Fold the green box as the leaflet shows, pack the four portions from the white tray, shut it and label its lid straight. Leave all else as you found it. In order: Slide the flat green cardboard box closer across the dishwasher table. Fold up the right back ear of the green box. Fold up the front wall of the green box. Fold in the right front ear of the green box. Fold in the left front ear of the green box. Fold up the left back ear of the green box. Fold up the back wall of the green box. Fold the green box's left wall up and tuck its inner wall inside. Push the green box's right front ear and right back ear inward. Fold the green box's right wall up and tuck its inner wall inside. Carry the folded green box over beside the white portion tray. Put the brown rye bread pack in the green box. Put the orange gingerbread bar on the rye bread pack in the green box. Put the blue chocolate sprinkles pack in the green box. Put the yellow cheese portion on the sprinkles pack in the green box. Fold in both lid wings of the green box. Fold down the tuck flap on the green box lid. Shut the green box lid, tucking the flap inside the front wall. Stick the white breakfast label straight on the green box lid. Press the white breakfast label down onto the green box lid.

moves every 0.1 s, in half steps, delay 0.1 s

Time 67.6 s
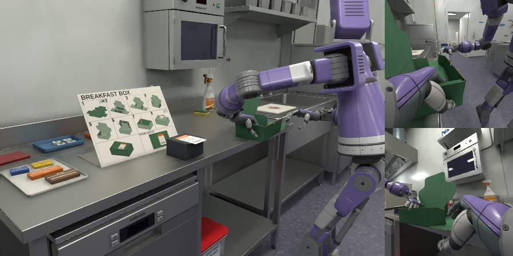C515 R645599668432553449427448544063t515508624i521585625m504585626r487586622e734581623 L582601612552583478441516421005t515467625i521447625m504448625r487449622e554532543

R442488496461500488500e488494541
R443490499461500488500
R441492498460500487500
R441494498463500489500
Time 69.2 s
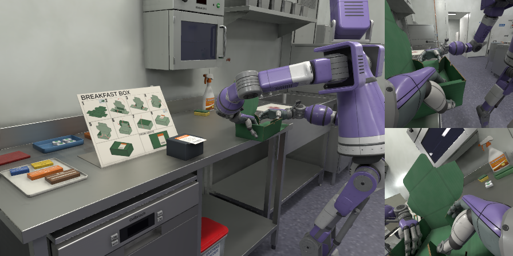C515 R604593657438531427422486561075t515502625i521592626m504591626r487591622e715584638 L582601612552582478441516421005t515467625i521447625m504448625r487448622e554532543

R497502485
R498502496t500500499i500498500m500499500r500499500
R500500510t500505501r500498500
R501500518t500514501i500491501m500496499r500496500
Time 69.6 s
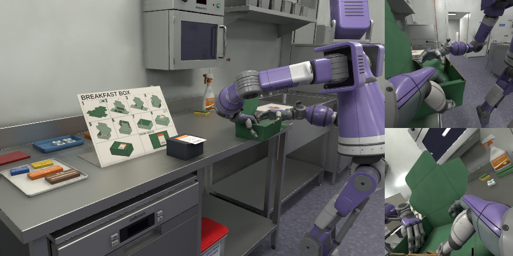C515 R603593654438531428422486561085t515497624i521597625m504594626r487595622e716584637 L582601612552582478441516421005t515467625i521447625m504448625r487449622e554532543

R505500524t501521501i500488501m500493500
R511502526t501519500i500488501m500493500r500495500
R515502529t501516499i500489500m500492500
R521502531t500512497i500490499m500492499r500496500
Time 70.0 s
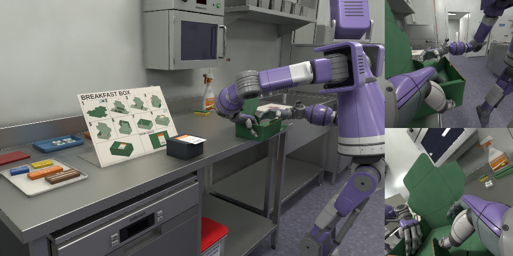C515 R605593658438531428422486561055t516517625i521584626m504588625r487591622e715584638 L582601612552582478441516421005t515467625i521447625m504448625r487449622e554532543

R530502536t500503499i500496499m500496500
R536496535499500502500t500495500i500501500m500499500r500498500
R525476517497498513500t499490501i500505500m500502500
R509458494495496524500t499487501i500505500m500501500r500496500
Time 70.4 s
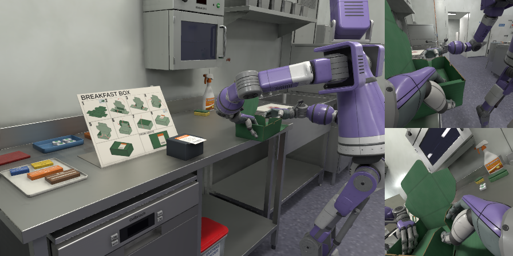C515 R611592665438530428422486561040t516525624i521577625m504581625r487587622e718582640 L582601612552582478441516421005t515467625i521447625m504448625r487449622e554532543

R498452483495496526500t499487500i500507499m500504500r500499500
R492460481497496520500t500490500i500505500r500501500
R480472470497498510500t500493500r500502500
R472482464
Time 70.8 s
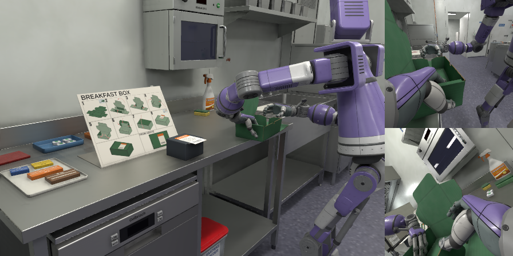C515 R612584662436519425423475559060t515510624i521584625m504585625r487585622e716585636 L582601612552582478441516421005t515466625i521447625m504448625r487449622e554532543

R479492474t500499500
Rt500501500
hold
hold
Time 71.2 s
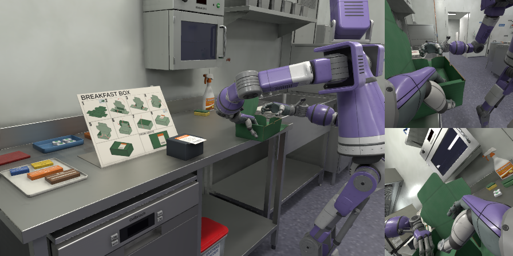C515 R608581657436517425424474559064t515507625i521585626m504586625r487586622e715586634 L582601612552582478441516421005t515466625i521447625m504448625r487449622e554532543

hold
hold
R497502500
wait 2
R497504500
R494518505500498500500 Lt500481493i500506497r501505497
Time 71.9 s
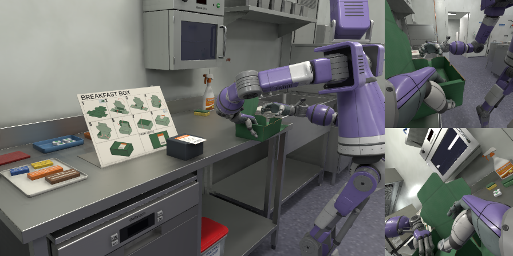C515 R608581657436517425424474559063t515508625i521585626m504586625r487586622e715586634 L582601612552582478441516421005t515466625i521447625m504448625r487449622e554532543

R491534508502494501500 Lt499482494i500506498
R488536506 Lt499483494i500505498m500504498
R484532501500498500500t500502500i500498500m500497500r500497500 Lr501504498
R488524499t499503500m500499500 L499506494t499484495
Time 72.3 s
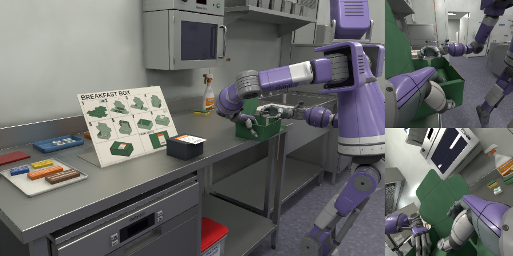C515 R606586658438517423422473557063t517508625i521585626m504586625r489586622e711587635 L582601612552583477441516421005t515466625i522446625m504448625r488449621e554532543

R494522498t497508500i500495500m500497500 L499500494
R502520497498504496500t497514499i500492500m500496500 L499500494495500494500
R508518493498508496500t496514498i500491499m500495499r496498500 L498500493496504495500t500485495
R510518490497510498500t496511498i500493499m500494499 L496500495496506495500t501485495
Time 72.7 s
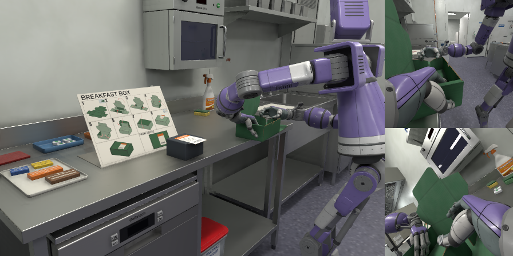C515 R606587658436517425424472559044t520521624i521577625m504582625r491583621e711587633 L582601612552582476440515422005t514466624i522445625m504447626r488448622e554532544

R509516489497508498500t496503499i500498500m500496500r497499500e522502481 L496500495496508495500
R510516487497508498500t495497500i500501500m500499500r497498500 L498502493496508495500t501487496m500506497
R511516489497508498500t495492502i500503501m499499501r497495500 L498502493498508496500
Rt494488502r497493500 L498502493497506498500
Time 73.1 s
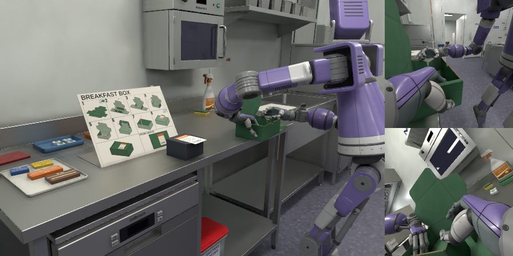C515 R608587656432517428427472562035t521528623i521575625m505578625r491586621e714588630 L581601611552581474437516424005t514465624i522444626m504447626r488448622e554533545

Rt494488501i500502500r497492500
R502518497t492487500r497491501
R502518497t491487500r496491501
Rt490486500r496490500
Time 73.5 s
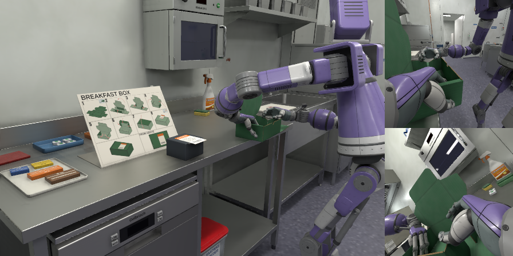C515 R608587656431517429428471563040t521523624i521577625m504577625r491584621e715588629 L581601611552582474436517425005t514465624i522444626m503447626r488448622e554533545

Rt488486500r496489500
Rt487486499r496489499
Rt486487499r495489499 Lt502487496i499508497
Rt485487498r496489499 L500500497494498498500t501492498i499505498m501504498r500502499
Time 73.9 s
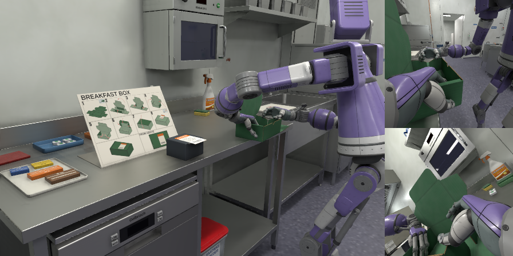C515 R608587656431517429428471563044t520518625i521577625m504577625r490581622e715588629 L581601611552582474436517425005t514465624i522444626m503447626r488448622e554533545

R501524498496500495500t484487498 L500500497493490500500t500499500i500501500m500501500r500501500
R500526500t484487498r496489499 L501502496492484501500t500501500i500499500m500499500r500499500e497486485
Rt483487498 L498502496490480503500t500501500i501498500m500498500r500499500
Rt486489498r496493500 L496504495490480503500t500499500i500499500m500500499r500500499
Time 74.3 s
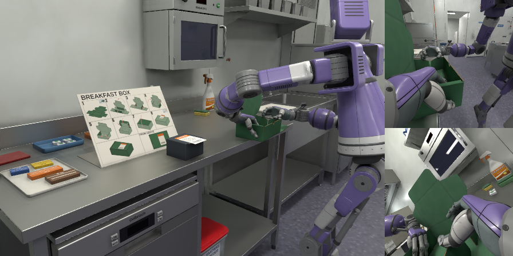C515 R607587657431517429428472564047t519516624i521577625m504577625r489578621e715588630 L582601611552582475441513420008t513468625i522444626m503446626r487447622e554531544

Rt494500500i500498500m500499500r498499500 L495510496489488504500t500499499i500499500m500500499r500500499
Rt496507499i500495499m500498499r499500500 L495516496488494506500t501502499i500496500m500496500r500497499
Rt497512498i500493499m500496499r498500500 L494520495489496504500t502508499i500491500m500487500r501485501
Ri500495500m500498500 L495522494489496501500r500485500
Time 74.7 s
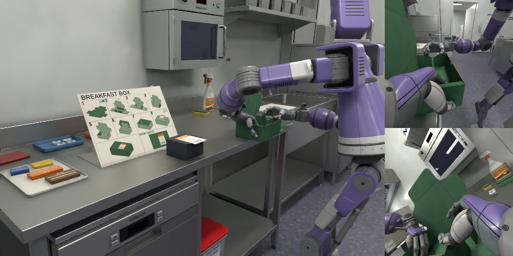C515 R608587656431517429428472563036t521524623i521573624m504576625r491582621e715587629 L582601611548584473445504416015t514470624i522439625m503441626r487441622e553528543

Rt495501500i500500501 L496522492487496500500t501504500i499495500m500493500r500491499
R497520500t495495501i500503500m500501500 L494520491487496500500t500499500r500499499
Rt495493501i500504500m500501500 L496522489487498497500m501501500r500502500
Rt495493501 L497522490488498496500t500498500
